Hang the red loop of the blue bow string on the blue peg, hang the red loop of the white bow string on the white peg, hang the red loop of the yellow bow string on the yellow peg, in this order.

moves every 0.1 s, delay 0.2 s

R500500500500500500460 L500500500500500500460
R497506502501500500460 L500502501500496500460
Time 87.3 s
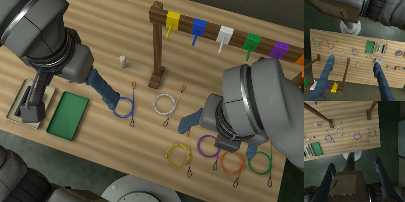C573 R530650275500600500594500465124e592617229 L464637297500600500406500535124e389610300

R493514506501499500460 L500504504499489500460
R486528512503497499460 L500508508498479500460
R479540518504496498460 L500512513496469501460
R473551523505496498460 L500516516495460500460
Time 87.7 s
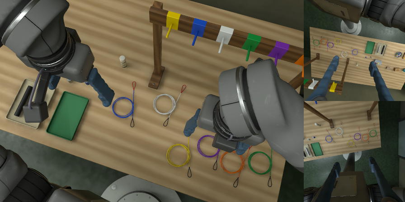C573 R528653277500600501594500466077e592619232 L464638297500600499403500526084e389610300

R469558525506495498465 L500518518495455500460
R468561527507495499500 L500519519495452499460
R467563527507494499500 L500519519495451499460
R467563527507494499500 L501520519495451498473
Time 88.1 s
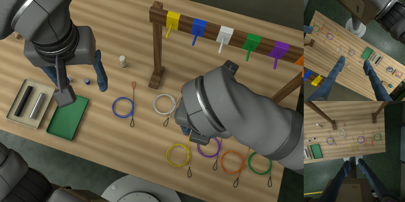C573 R520669284503600507596499471026e590626243 L464643302501600494402500482044e388615305

R467563527507494499500e484534541 L501521519495451497500
R467563527507495499500 L502523519495451496500
R467563527508495500500 L502524519495450495500
R467563527508495500500 L502526520496450494500e480527509
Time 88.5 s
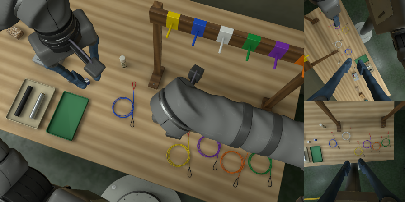C573 R510689293504599514597499476026e585636256 L464649308507599491423500436017e385622310

R467563528508494500500 L502528520496450493500
R467563528508494499500 L503530520497451493500
R467563528507494499500e473536531 L503532519498451492500
R468563528507494499500e472538529 L504534520499451491500
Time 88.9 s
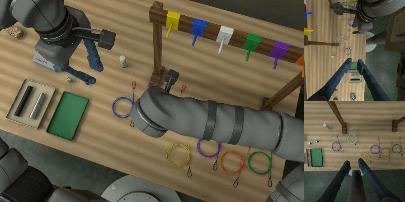C573 R500708301504598522598500482026e578646267 L465658314518598494466500406017e379631313

R469564528507495500500 L504535520500450491500
R470564528508495500500 L504537520501450490500
R470564528508495500500 L504539520503451490500
R471565528508495499500 L503541520504451490500
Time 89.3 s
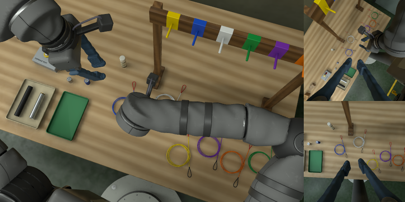C573 R490727310504596528599500487026e569657276 L466668321527596505517500402017e372639314

R472565529508495499500e471543517 L503542521505451490500
R475566529507496500500 L503543521506451491500
R478567530507496500500 L503543520507451492500e506503507
R484567530506497500500 L503543519508452493500
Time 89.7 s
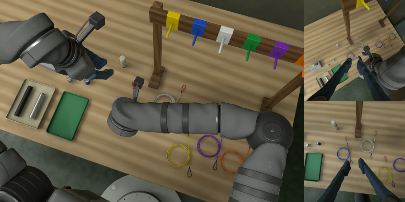C573 R481747319503593535600500492026e560669281 L467681327529593524564500423017e369645315

R490566529505498500500 L502541519509454494500
R496559526504499500500 L501536517509459496500
R500549522504499500500e492536499 L501530514508466497500
R501534515 L501520509506476498500
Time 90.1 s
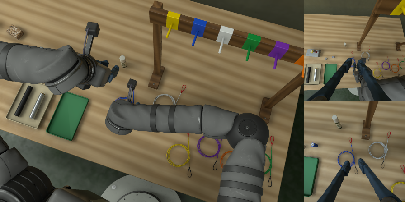C573 R477767327502592540600500495026e553683284 L468694333517588544593500463017e375644319

hold
R502508505 L500505502
hold
hold
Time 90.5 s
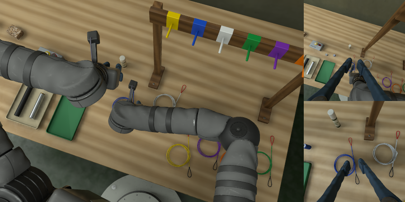C573 R477775331502591542600500495026e552689283 L468699335509586551598500483017e381643322

hold
R500502501
R499507504
R498514507
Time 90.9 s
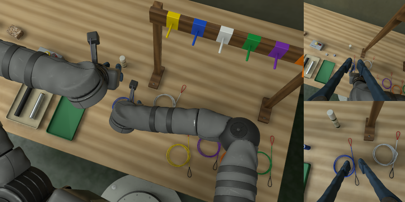C573 R477776331502591542600500495026e552690283 L468699335509586551599500483017e381643322

R497521509
R496524510
R497524508
R498520506
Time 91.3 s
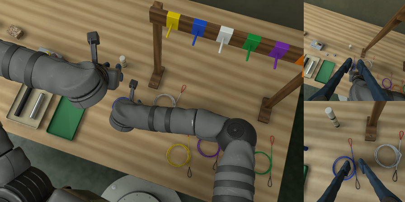C573 R477781334502591542600500495026e550693283 L468699335509586551599500483017e381643322

R499514503
R500508501
hold
hold
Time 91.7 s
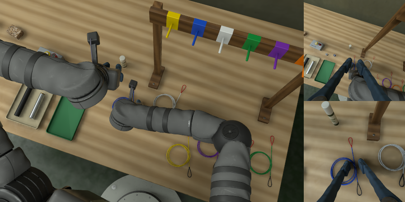C573 R476784335502591542600500495026e549695283 L468699335509586551599500483017e381643322

R500508501500499500490
R500508501500499500490
R500508501500499500490
hold
R501507501500500500492
R501507501500500500492
R501506501500500500491
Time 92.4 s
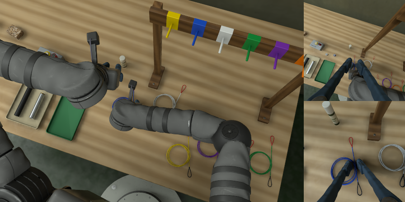C573 R476785335502591542600500496014e549696283 L468699335509586551599500483017e381643322

hold
hold
hold
hold
hold
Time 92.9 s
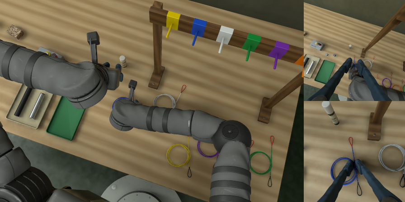C573 R476785335502591542600500496001e549696283 L468699335509586551599500483017e381643322

L500502500
R501502501502500500500 L502511500
R501498501504500500500 L504523499
R501494502506500500500 L506540499499500500500
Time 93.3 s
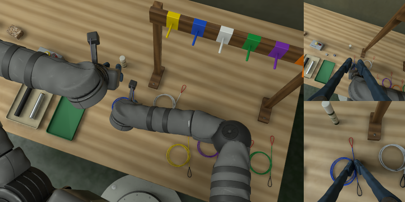C573 R476785335502591542600500496001e549696283 L468700335509586551599500483017e382643322

R501490502507500500500 L508554499498499500500
R500488501507500500500e503496500 L509566500494499501500e517528519
R500488500506501500500 L509572503490498501500e516533519
R500491500 L508574507485498502500
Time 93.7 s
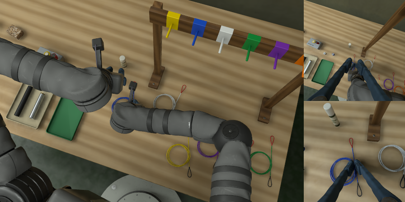C573 R476783335502588547600500496001e550695283 L470712335508586550599500483017e386649327

R500494500503500500500 L507573510480497502500
L506572513477497502500
L506571515475497502500
R500500500 L506571517475497502500
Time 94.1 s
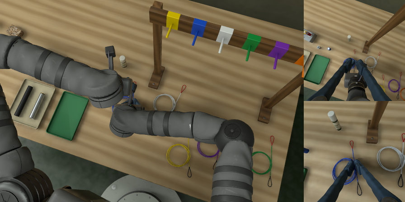C573 R476781335502586551600500496001e550694283 L473734337505593536599500486017e390661331

L506571518476498502500
L506571518479499501500
L506568517483499501500e520535508
L505558515488500500500
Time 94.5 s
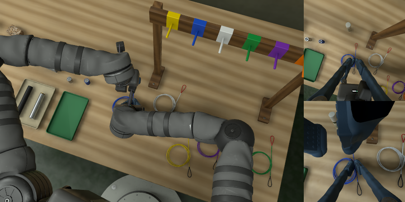C573 R476781335502586552600500496001e550694283 L475756342500599510599501489017e394673335

L504546512
L502529507
L501515504
hold
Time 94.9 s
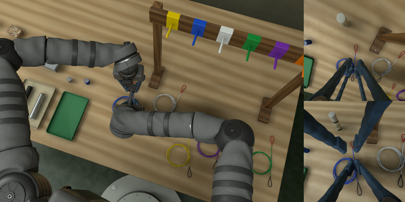C573 R476781335502586552600500496001e550694283 L477773347499600497599500489017e399681336

hold
hold
L500500500
hold
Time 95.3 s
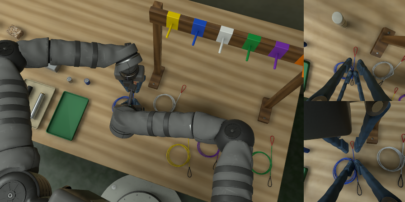C573 R476781335502586552600500496001e550694283 L477776347500600497599500489017e399682336

hold
hold
hold
hold
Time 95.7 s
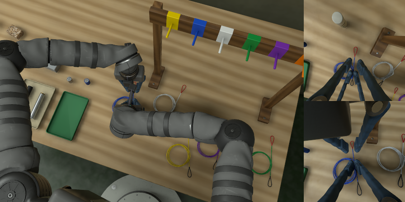C573 R476781335502586552600500496001e550694283 L477776347500600497599500489017e399682336

hold
hold
hold
hold
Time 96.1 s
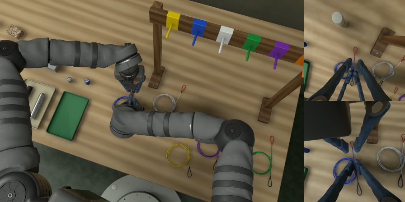C573 R476781335502586552600500496001e550694283 L477776347500600497599500489017e399682336

hold
hold
hold
hold
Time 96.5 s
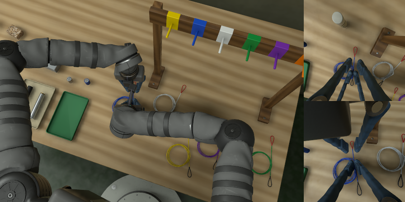C573 R476781335502586552600500496001e550694283 L477776347500600497599500489017e399682336

L500507497500498500500
L499513494500497500500
L499520493499497500500
L499522494500497500500
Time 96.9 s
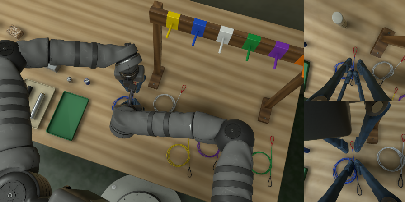C573 R476781335502586552600500496001e550694283 L477776347500600497599500490017e399683336

L500522496
L500519498
L500513499
L500507500500500500500
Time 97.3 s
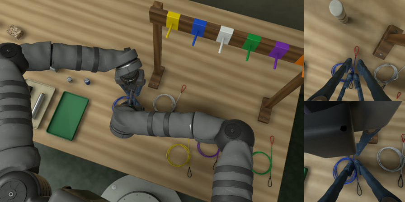C573 R476781335502586552600500496001e550694283 L476783345500600497600500493017e400687336

L500503500
hold
hold
hold
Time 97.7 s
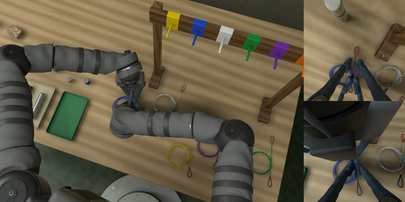C573 R476781335502586552600500496001e550694283 L477785345500600497600500493017e400688336

hold
hold
hold
L500500500500500500483
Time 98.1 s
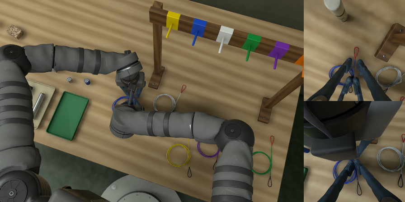C573 R476781335502586552600500496001e550694283 L477785345500600496600500493017e400688336

hold
hold
hold
hold
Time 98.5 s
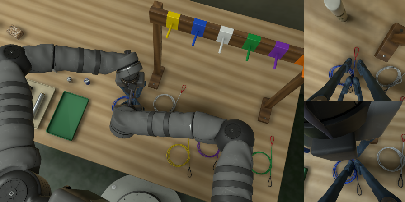C573 R476781335502586552600500496001e550694283 L477785345500600496600500493016e400688336

hold
hold
hold
R500500500500500500525
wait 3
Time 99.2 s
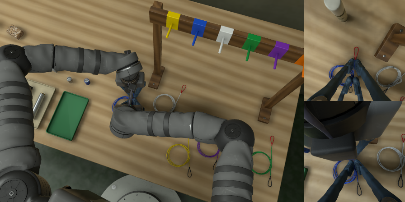C573 R476781335502586552600500496001e550694283 L477785345500600496600500493000e400688336

hold
hold
R501495499
R502481494e502480503 L500499500
R509468489499501500500e508463503 L500497500
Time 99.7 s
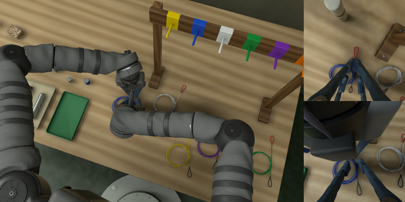C573 R476780335502586552600500496026e550694283 L477785345500600496600500493000e400688336

R526465484498501500500 L500496500
R545473483496504500500 L500494500
R561484487495510500500 L500490500
R567493492495516500500 L500484500
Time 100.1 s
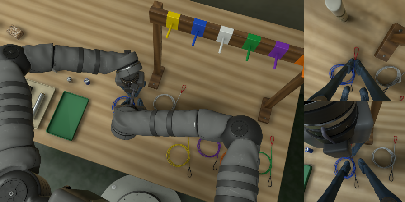C573 R482771331502586550600500495026e556683283 L476785345500600497600500493000e400688336

R565499497495522500500 L499474498
R561503500495524501500e531500487 L499463496501500500500
R556505501495525501500e526503488 L497450492503500500500
R550506502496523501500e522505489 L496439490507500500500
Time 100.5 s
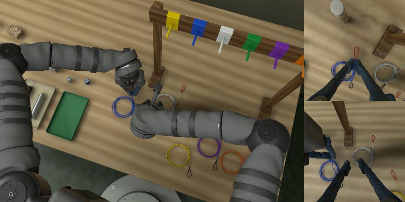C573 R502770329511589545597500476026e569680279 L476778345500600497600500493000e399684336

R540509502497519500500e516506492 L495432488512500500500
R528510502498513500500 L494429486517501500500
R517508501 L494429485521502499500
L495429485524503499500
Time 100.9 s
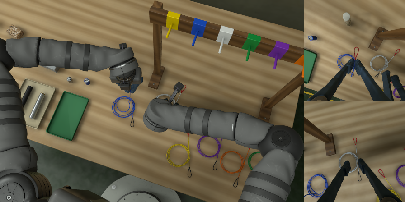C573 R515772329519591538590500456026e575682276 L475758341501600508600499493000e393673334

R503502500 L496431486525503499500e495456492
L500432486525504499500e503454493
L508433487525505498500e514452494
L519434486524506498500
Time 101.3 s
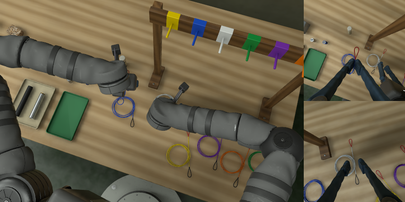C573 R517773329520591537588500453026e575682275 L474737337504594533599499489000e390661332

L531436487523507497500
L542440487521507497500
L551444488519507497500
L556448489518507497500
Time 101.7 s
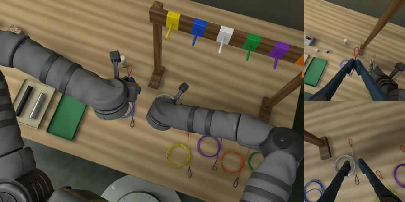C573 R517773329520591537588500453026e575682275 L481717333510583555598500482000e400646331

L559449490518508496500
L560451492519508496500
L560452495520508495500
L558454498521507494500e552462476
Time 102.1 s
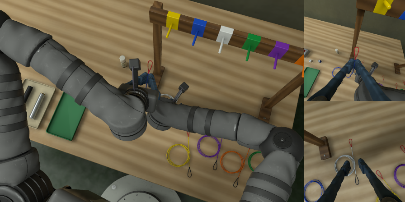C573 R517773329520591537588500453026e575682275 L498701330518571568597500475000e419633328

L552458501522506493500e545460469
L545463504521506493500e539458464
L536470504518505494500e531462464
L527477504514504495500e523470469
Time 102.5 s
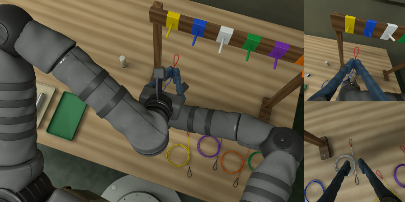C573 R517773329520591537588500453026e575682275 L515688329526553581595500469000e434621319

L516486503e514481479
Le507490489
L503497501
L501499500
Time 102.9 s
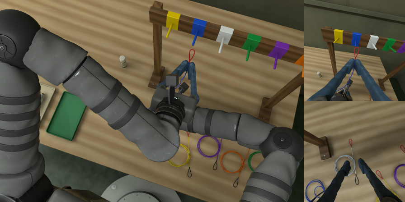C573 R517773329520591537589500453026e575682275 L522682330531541586594500466000e439613311

hold
hold
hold
hold
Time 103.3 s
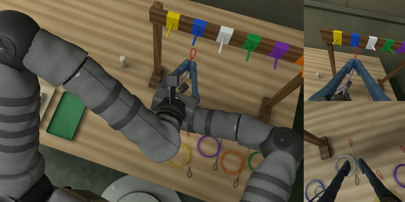C573 R517773329520591537589500453026e575682275 L522682330531541586594500466000e439613311

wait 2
R500506502 L503501506
R500511504 L506502513
R500518506 L508503519
R501522508 L508503522
R501523507 L508503523
R501522506 L508504523
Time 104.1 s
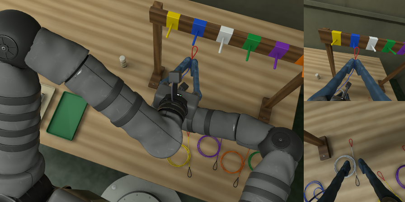C573 R517777331520591537589500453026e574685275 L524683334531541586594500466000e439615313

R500519504 L508506524
R501515503 L507506522
R500510501 L505505516
L503503509
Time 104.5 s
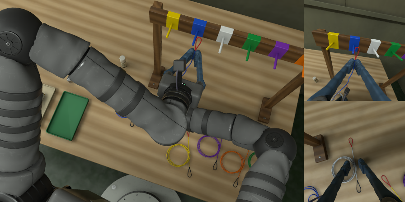C573 R517783332520591537588500453026e573689276 L526684341531541586594500466000e439618316

hold
hold
hold
hold
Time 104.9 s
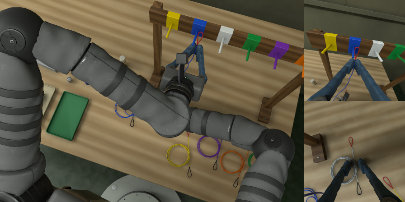C573 R517784333520591538588500453026e573690276 L527685344531541586594500466000e439619317

hold
hold
hold
hold
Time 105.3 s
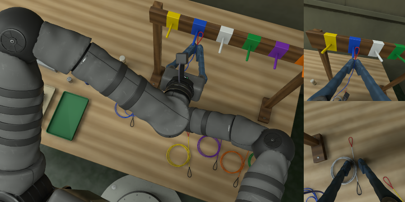C573 R517784333520591538588500453026e573690276 L528685344531541586594500466000e439619317

hold
R500504500500500500490 L500500501501500500511
R500504500500500500490
R500504500500500500490
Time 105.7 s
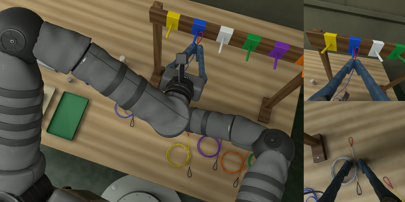C573 R517784333520591538588500453026e573690276 L528685344531541586594500466000e439619317

R501503500500500500481
hold
hold
hold
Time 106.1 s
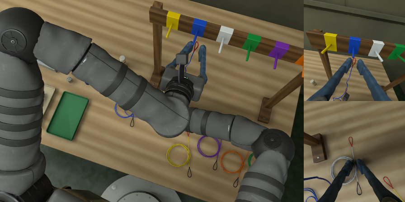C573 R517785333520591538589500453016e573690276 L527685344531540586594500466017e439619317

hold
hold
hold
R500500501 L498498495499500500500
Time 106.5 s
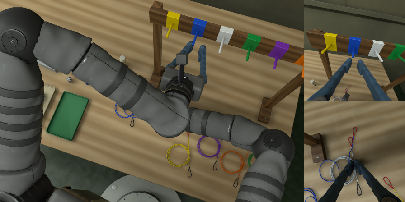C573 R517785333520591538589500454001e573690276 L527685344531540586594500466017e439619317

R500497501502500499500 L495494486
R500494501504500498500 L491489475498500500500
R500491500506500497500 L488484464498500501500
R500489500506500497500e494486505 L485491459494501502500
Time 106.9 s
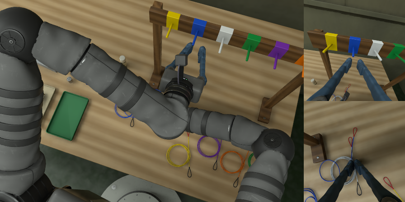C573 R517784333520590539589500454001e573690276 L526684341532541585594500465017e438618316

R500489500506500497500e492483506 L483508458489502504500
R500491501505500497500e492484505 L484529465483504507500
Re494489504 L486547475479505508500
L490560486477506510500
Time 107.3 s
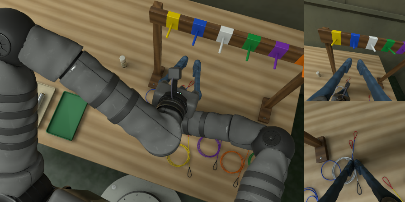C573 R517781333523587544589500454001e571685277 L521684329532550581593500464017e436615314

R500499500 L492567493476506510500
L494570499476506511500
L495571502476506511500e487550532
L496571505476506511500e489550528
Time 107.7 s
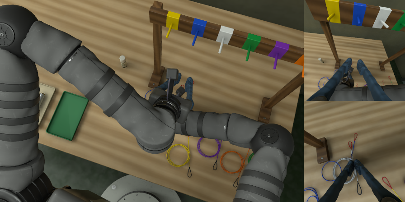C573 R517781333524586546589500454001e570684278 L519703325529570565591501458017e433628324

L497571507476506511500
L500569510476505511500
L502569514476505511500
L504568517476504512500
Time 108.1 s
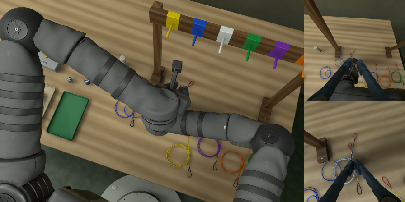C573 R517781333524586545589500454001e570684278 L518724327523587543588501453017e431643332

L505569520477504512500
L507569522477503512500
L508570523478502512500
L508570524481501510500
